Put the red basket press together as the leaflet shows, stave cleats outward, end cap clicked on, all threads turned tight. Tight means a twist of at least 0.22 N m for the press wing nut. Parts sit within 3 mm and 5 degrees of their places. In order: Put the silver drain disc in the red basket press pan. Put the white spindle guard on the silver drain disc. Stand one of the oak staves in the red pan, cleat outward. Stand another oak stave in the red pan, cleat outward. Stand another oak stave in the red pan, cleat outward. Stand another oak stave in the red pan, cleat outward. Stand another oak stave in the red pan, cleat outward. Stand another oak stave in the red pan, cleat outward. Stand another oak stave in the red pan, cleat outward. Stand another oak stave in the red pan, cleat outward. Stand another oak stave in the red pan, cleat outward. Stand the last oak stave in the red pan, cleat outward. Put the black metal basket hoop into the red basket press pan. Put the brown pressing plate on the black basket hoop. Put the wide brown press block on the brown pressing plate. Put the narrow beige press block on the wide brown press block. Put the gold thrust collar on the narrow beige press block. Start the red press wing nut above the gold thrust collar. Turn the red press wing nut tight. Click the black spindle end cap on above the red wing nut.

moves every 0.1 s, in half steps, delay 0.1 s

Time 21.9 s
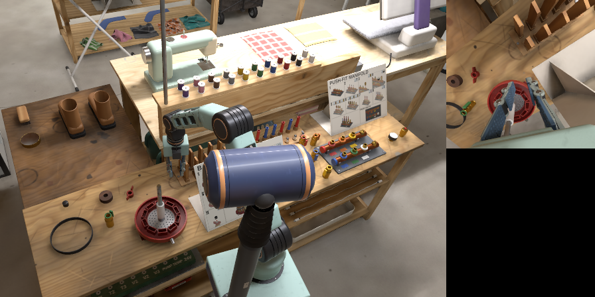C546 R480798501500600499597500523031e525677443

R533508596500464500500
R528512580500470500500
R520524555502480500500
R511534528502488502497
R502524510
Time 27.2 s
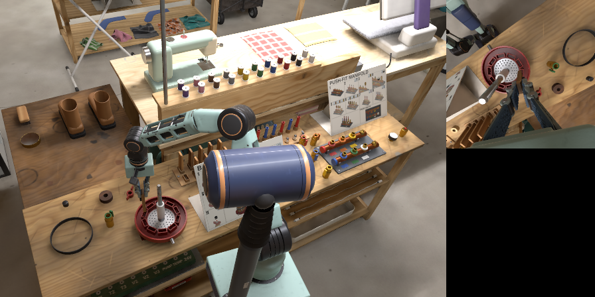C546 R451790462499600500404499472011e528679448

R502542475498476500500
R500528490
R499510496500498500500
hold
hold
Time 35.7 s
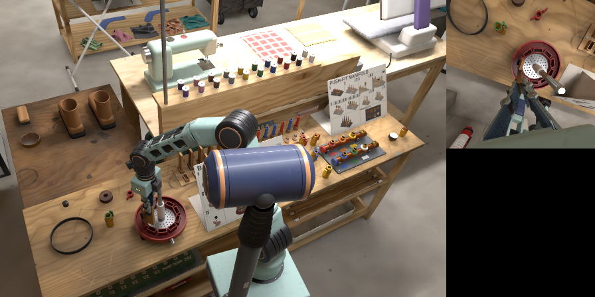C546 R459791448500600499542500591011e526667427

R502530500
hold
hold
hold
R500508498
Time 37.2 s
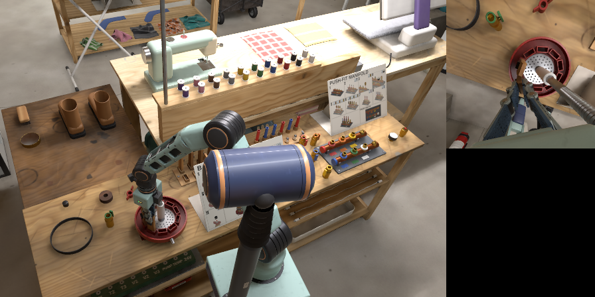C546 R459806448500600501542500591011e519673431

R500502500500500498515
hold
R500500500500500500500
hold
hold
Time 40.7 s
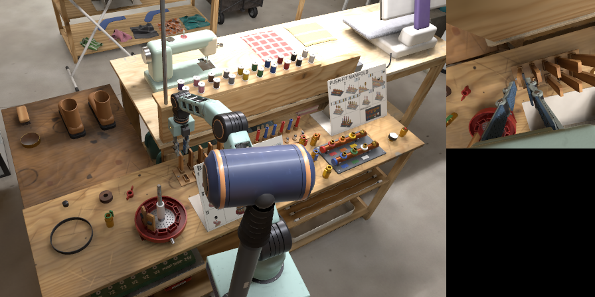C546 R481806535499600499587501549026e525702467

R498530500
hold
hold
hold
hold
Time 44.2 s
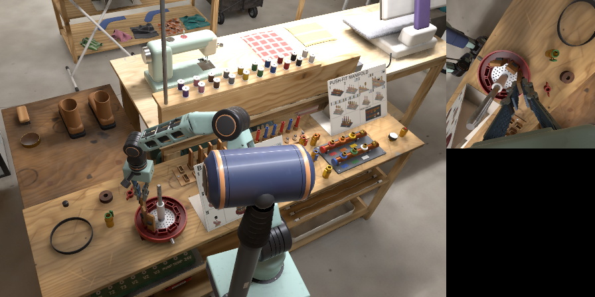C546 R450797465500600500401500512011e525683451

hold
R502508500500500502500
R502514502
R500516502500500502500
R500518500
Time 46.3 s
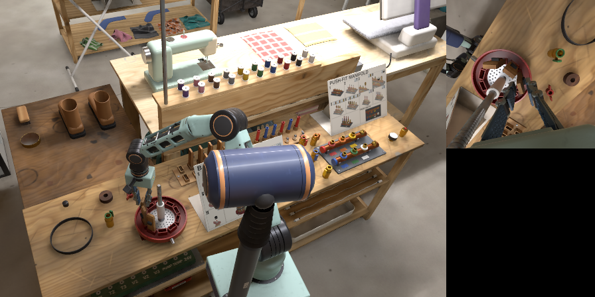C546 R450805466499600500401499512026e523687454

R507436529500526500500
R512456557500548500500
R517480574498558498500
R518494578498562498500
R518502580500566500500
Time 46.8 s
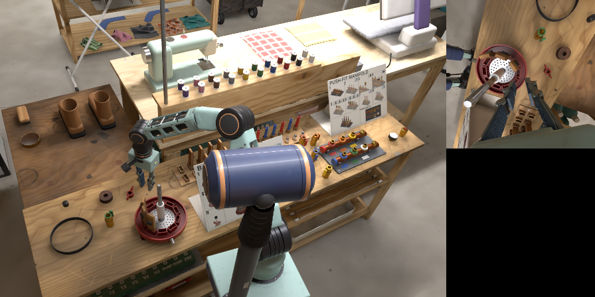C546 R453793478499600500411499546026e528683452

R518502580500566500500
R522500579500566500500
R524502577500566500500
R527502574500566500500
R531502572502564500500
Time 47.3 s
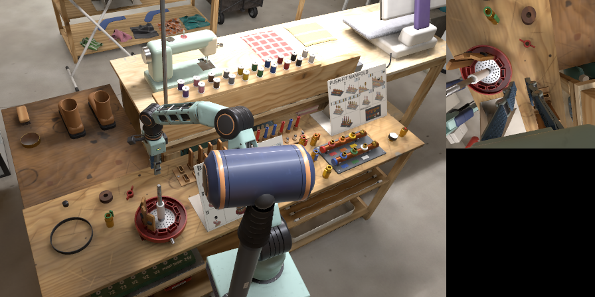C546 R459793500498600499456500590026e527687456

R537500569502564498500
R540500566500566500500
R544500565500566500500
R550500564500564500500
R551502560502564500500
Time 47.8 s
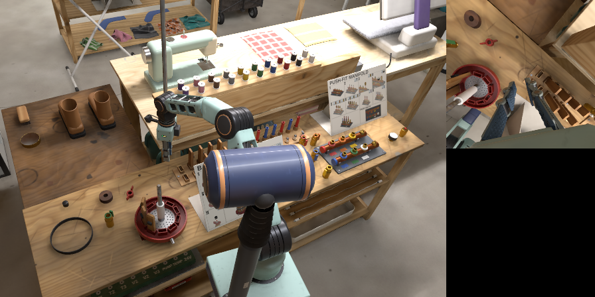C546 R470793519499600499518501598026e528691460

R555502559502566500500
R557500559500564500500
R557502559500564500500
R557518557500564498500
R550536552500558498500
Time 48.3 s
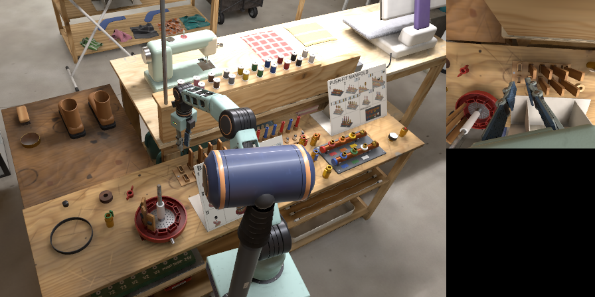C546 R487795537499600500576501565026e531697466

R535558534502538500500
R517568517502518500500
R507564505502508500500
R500554502502502500474
R500530498
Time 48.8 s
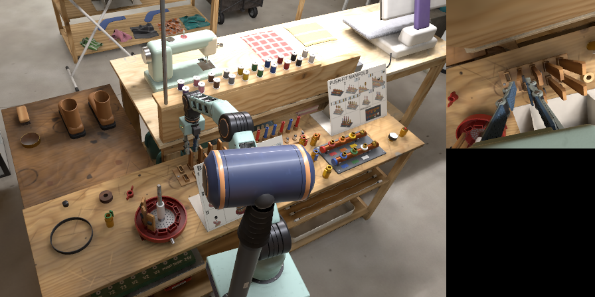C546 R492810542499600500588501548026e530705470

R500510498
hold
hold
hold
hold
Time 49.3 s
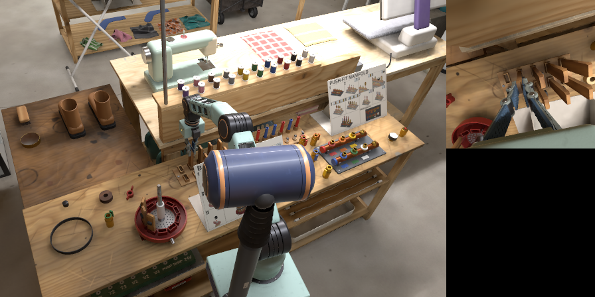C546 R492812541499600500587500549011e530706471

hold
R498466498
R495434493500494500500
R482426467500472500500e512452478
R467440441498452500500
R458452426498440500500
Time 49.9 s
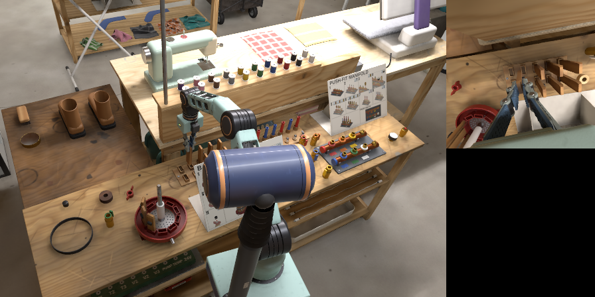C546 R488798535499600501576500565011e532696465

R455464419498434498500
R453472417500432498500
R453476417500432500500
R453480419498434500500
R453486419498434500500
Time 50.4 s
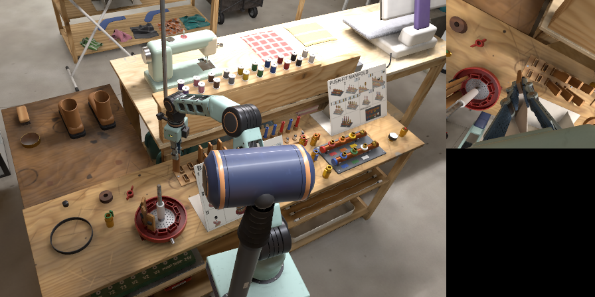C546 R477791514499600501528499596011e532686457

R453496417498434500500
R455502417498432500500
R455508419500434500500
R453512419500434500500
R453516421500434500500
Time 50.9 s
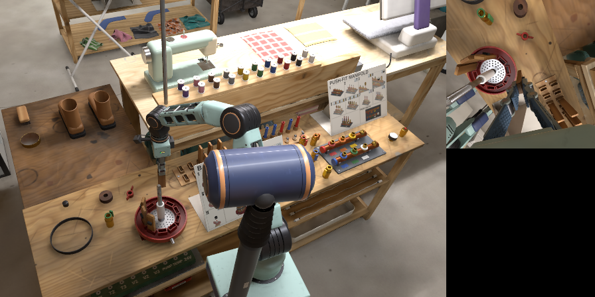C546 R464791492499600501465499594011e531681451

R456518424498438500500
R467522439498452500500
R479524459500468500500
R488516480498484500500
R495506493498494500500
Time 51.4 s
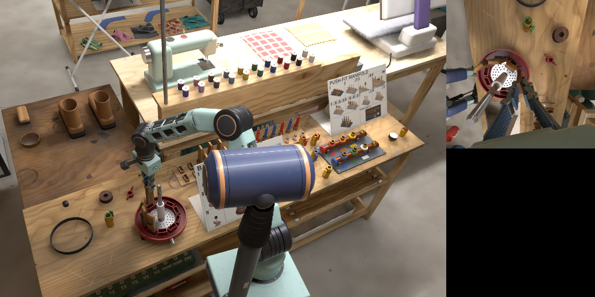C546 R454797475500600500427500568011e526682450

hold
hold
R502508500
R502514500502500500500
R500518500
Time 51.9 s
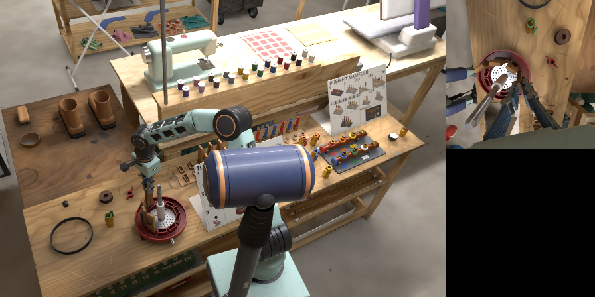C546 R454798475499600500426500568011e525683451

R500518500
R500518500
R500518500
R500520500
R500520500
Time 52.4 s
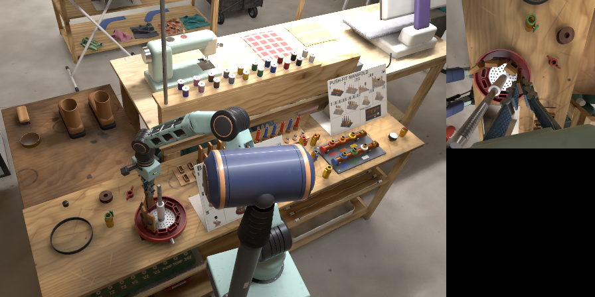C546 R454803475500600500426499568011e524684452

R500514500
hold
hold
R500502500500500500515
hold
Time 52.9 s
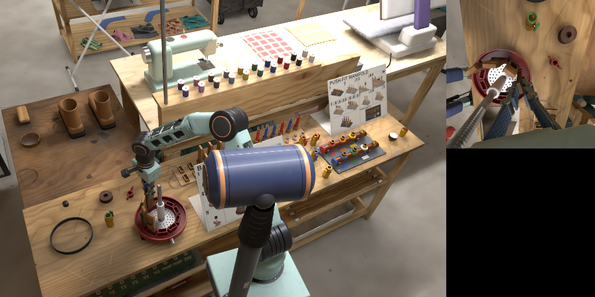C546 R454805475499600500426499568011e523685452

R500500500
hold
hold
hold
hold
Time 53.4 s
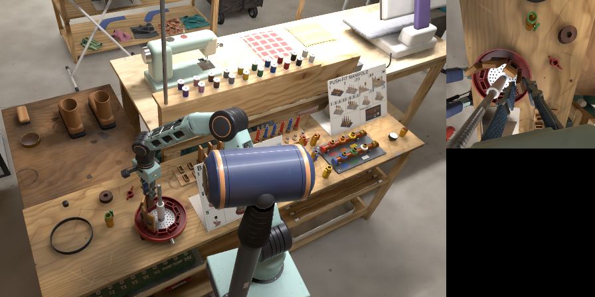C546 R454805475499600500426499568026e523686452

hold
R500466500
R505436505500506500500
R526440530500526502500
R548466554500548500500
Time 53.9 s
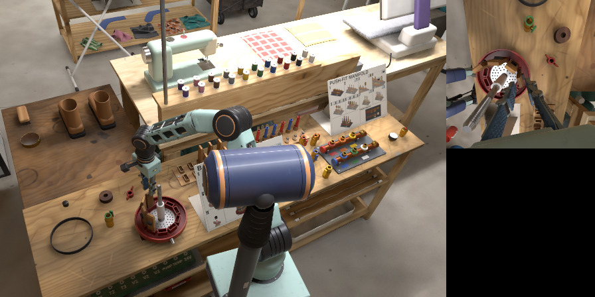C546 R455796476499600501429499571026e525682450

R563488570498562500500
R568502573498566500500
R568508575500566500500
R568508573500566500500
R570508575500566498500
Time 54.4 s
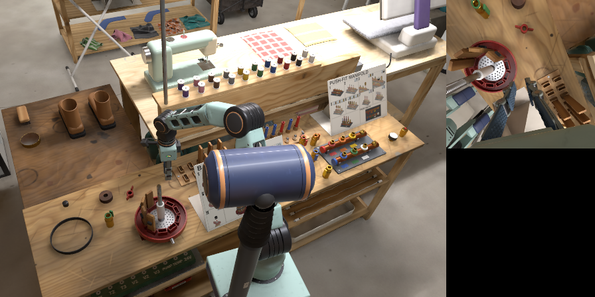C546 R473795496499600500481499598026e533679450

R570510575500566498500
R568510575500566500500e520514523
R566508574500566500500e521516525
R568508575500568500500
R568510573500566500500
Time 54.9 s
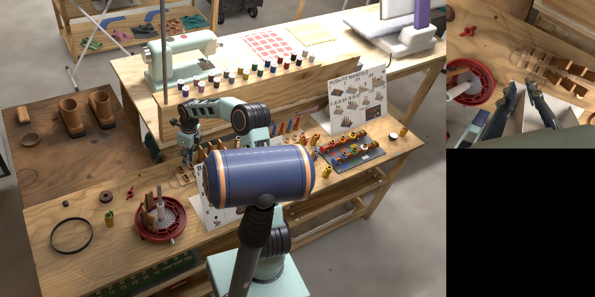C546 R492797516499600500544501590026e539682456

R570510573502566498500
R566512572502564498500
R551532558500552500500
R537554538500534500500
R518558519502516500500
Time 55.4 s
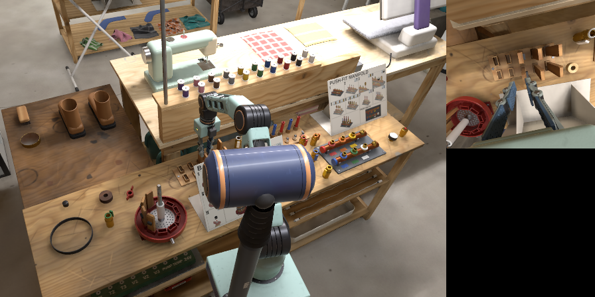C546 R509803534499600499585501552026e541690464

R503550506502504500474
R500530500
hold
R500500498
hold
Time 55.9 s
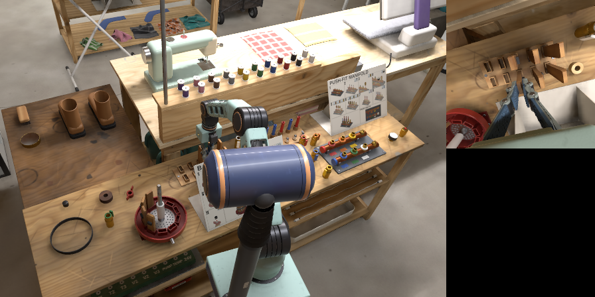C546 R510812536499600500587501549011e541696468

hold
hold
hold
R500470500
R495440497500498500500
R477428474500484500500
